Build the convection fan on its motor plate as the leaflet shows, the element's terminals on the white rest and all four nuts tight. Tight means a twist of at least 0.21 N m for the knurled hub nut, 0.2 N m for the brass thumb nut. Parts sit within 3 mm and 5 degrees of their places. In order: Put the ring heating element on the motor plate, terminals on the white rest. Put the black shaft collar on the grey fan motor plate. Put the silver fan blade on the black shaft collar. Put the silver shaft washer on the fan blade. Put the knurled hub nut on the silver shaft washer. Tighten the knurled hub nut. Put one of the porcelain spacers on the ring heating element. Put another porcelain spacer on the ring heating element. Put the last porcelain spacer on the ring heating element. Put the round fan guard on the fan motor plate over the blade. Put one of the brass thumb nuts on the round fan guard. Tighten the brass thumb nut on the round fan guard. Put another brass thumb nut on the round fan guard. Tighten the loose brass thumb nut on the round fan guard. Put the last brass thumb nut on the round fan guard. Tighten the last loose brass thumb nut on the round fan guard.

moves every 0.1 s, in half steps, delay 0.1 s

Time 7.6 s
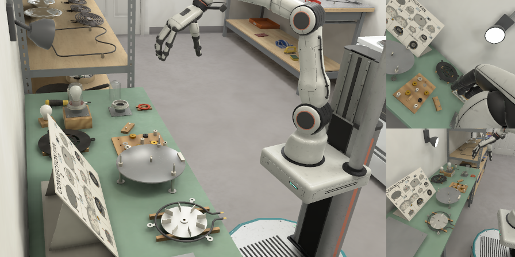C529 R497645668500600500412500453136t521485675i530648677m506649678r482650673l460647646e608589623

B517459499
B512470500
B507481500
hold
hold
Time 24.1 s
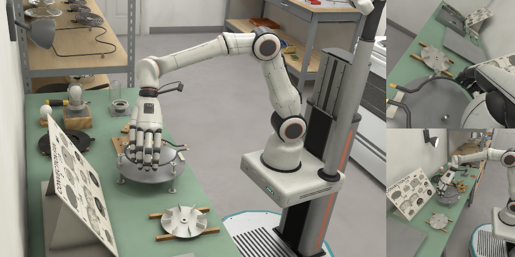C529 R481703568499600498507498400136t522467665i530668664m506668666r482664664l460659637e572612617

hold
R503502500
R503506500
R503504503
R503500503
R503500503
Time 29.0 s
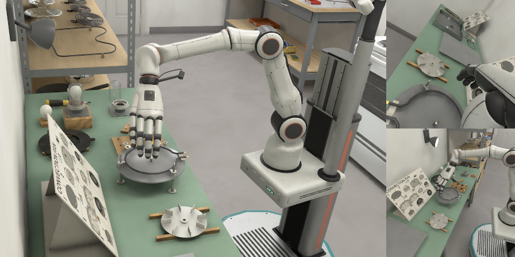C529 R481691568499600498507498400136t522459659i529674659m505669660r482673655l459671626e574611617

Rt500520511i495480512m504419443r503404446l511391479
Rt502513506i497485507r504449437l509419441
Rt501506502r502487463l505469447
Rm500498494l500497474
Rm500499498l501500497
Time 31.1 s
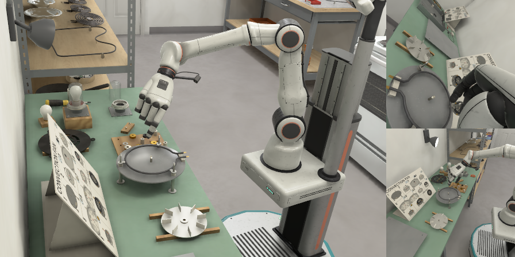C529 R478689587468594488493485401040t522524671i522610673m509562605r486557594l470556585e595605623

R496498554498514514500t501504490i502490490
R493502551497514506500t502508494i501496497
R491502550499512501500t502511495i501496500
R490506551499512499500t499500501i500499499
R491506553499514499500t499499501i500495498m500500497r500501498l500500498
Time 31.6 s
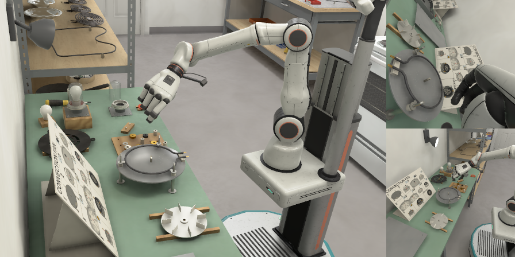C529 R475688602455589489482479404022t524536655i524597657m509562605r486557594l470556585e601604624

R491508553500514500500t500498499i500498500m500500501r501500500l500500499
R493508548500514500500t501501498m500500501r500500501
R491512550500514500500t501505499i500500501l501500501
R491514550500514500500t500505499i500497499m500500499r499500500l501500500
R493518548499514501500t500502500i500499500m500501500l500500501
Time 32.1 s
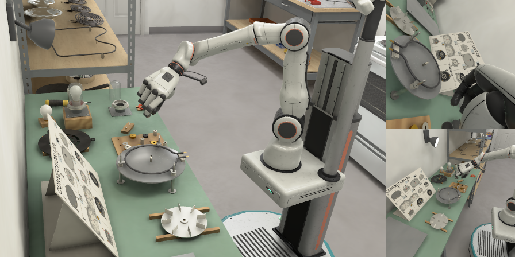C529 R472691617455589493469477408019t524538655i524594656m509562605r486557594l470556584e599604626

R494522547499512501500t500501499i500498499m500501500l500499500
R493524545500512500500t501504499i501495499m500500497r500501497l500500497
R493528543498512496500t501501500i500501500m500500501r501500500l501500500
R492534537498510490500
R491540536500510483500t500498501r500500502
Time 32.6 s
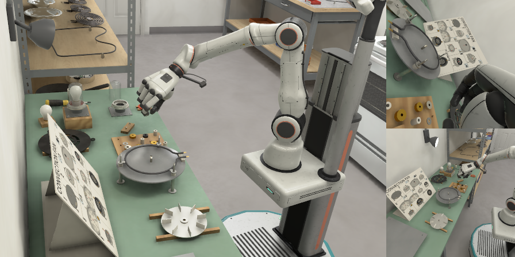C529 R471697629455589496459475412013t524542654i525590655m509562603r486557592l469555583e596605628

R490544531498510473500
R489546526496508469500
R491546519498506468500
R492544514498504468500
R492542509498502468500
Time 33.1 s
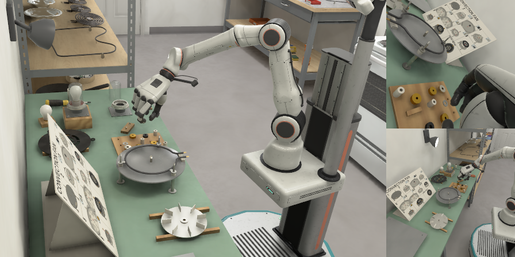C529 R469710637478597496448484416017t524540655i524594656m509562606r486557594l470555585e582609634

R494538506498502473500
R497530503500502486500
R501522501
R503516500
R501514501
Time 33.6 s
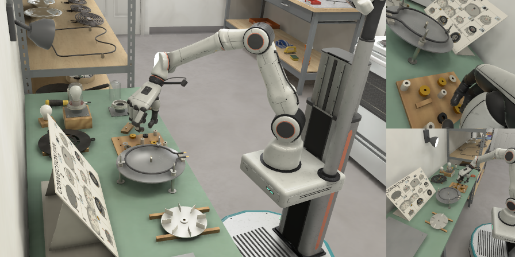C529 R468721638497600494444494417017t524540655i524594656m509562606r486557594l470555585e571614638

hold
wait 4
R501498499
hold
hold
R503504497
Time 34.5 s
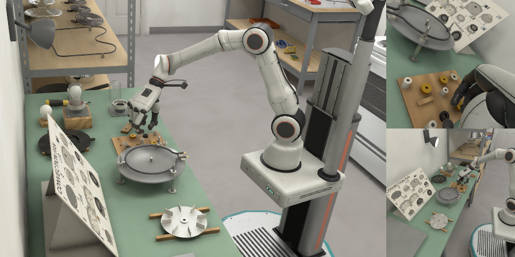C529 R468722638497600494444493417017t524540655i524594656m509562606r486557594l470555585e570615638

R503510497
R503512497
R501510499
R501512499
R503512500
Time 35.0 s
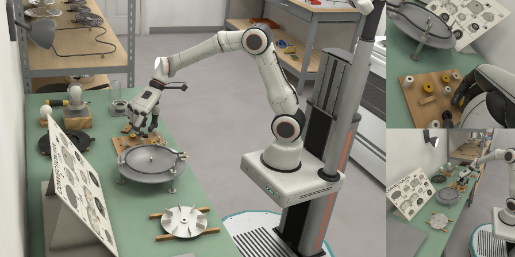C529 R468725638497600494444493417017t524540655i524594656m509562606r486557594l470555585e569615638

R503506500
hold
hold
Rt500507500i500496501
hold
Ri500495500
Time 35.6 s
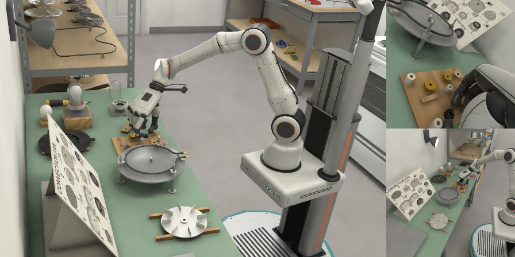C529 R469727638497600494444493417012t524543655i524592657m509562606r486557594l470555585e569615639

Ri501494500
R501500499i501494500
Rt500501500i501494500
Rt500502500i501494500
Rt500503500i501494500
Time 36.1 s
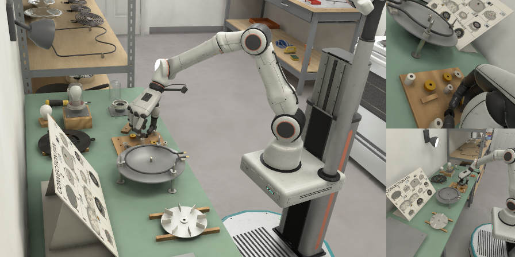C529 R469727638497600494444493417005t524547655i526584657m509562606r486557594l470555585e569615639

Rt500500499i500498498m500500499
Rt500503498i500496497m500500497r500500498l500500498
Rt501505497i501495496m500499495r500500496l501500496
Rt501506497r500500496
Rt500508497i501493497m500500495r500500496l501501496
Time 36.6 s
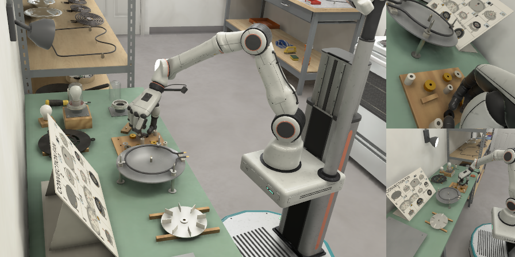C529 R469727638497600494444493417004t525546655i526582657m509562603r486557592l470555583e569615638

Rm500500495r500500496l501501496
Rr500501496
Rt500507497m500500496r500501496l500501497
Rm500500496r500501496l500501497
hold
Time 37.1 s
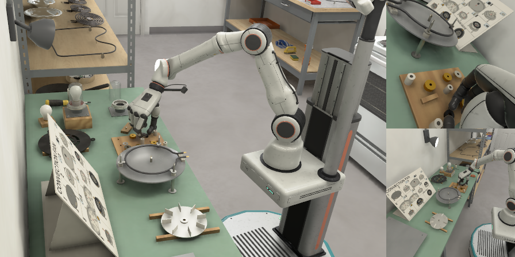C529 R469727638497600494444493417004t525547655i525583657m509562595r486558585l470557576e569615639

Rm500501496r499501496l500501497
hold
hold
Rm500502498r500502499l500501499
R501494501
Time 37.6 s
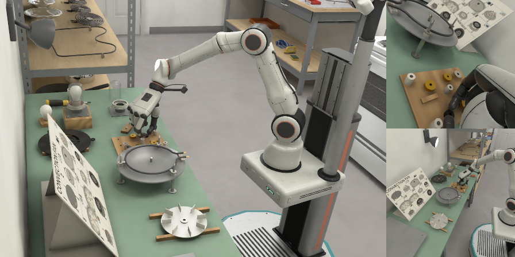C529 R469727638497600494444493417005t525547655i525583657m509563590r486558581l469558573e569615639

R501488501
R501482499r500502499
R501480499
R501476499
R503476500
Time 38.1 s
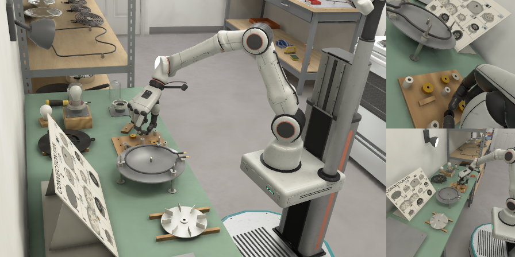C529 R469723638497600494444493417005t525547655i525583657m509565589r486561579l469559572e570615638

R503480500
hold
hold
hold
R501472496
R501444490
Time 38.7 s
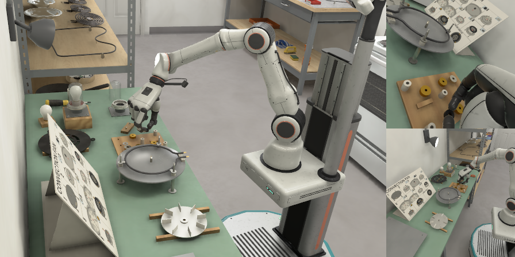C529 R469720638497600494444493417005t525547655i525583657m509565589r486561579l469559572e572614637

R505424474
R509422456501502499500
R512428435501504499500
R515442418501504499500
R515460406501504499500
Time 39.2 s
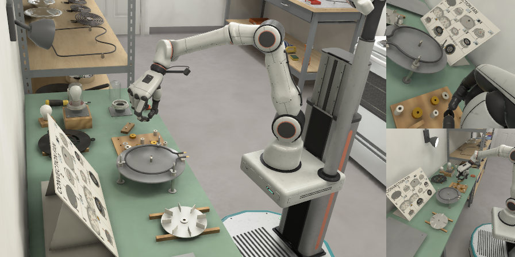C529 R470701626497600495442494418005t525547655i525583657m509565589r486561579l469559572e583608630

R516476402500504500500
R517486395500504500500
R518492396500506500500
R518498396
R517502401499504501500
